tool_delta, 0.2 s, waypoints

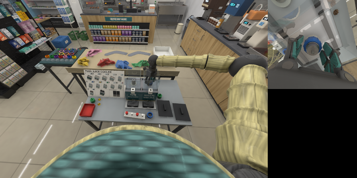R 156 626 615, 0 100 0, 77 0 63, 64. Base. Head 1 50. Camera 844, 0 77 64, 100 0 0

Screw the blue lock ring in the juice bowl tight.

R500500499500500448500 B500500500
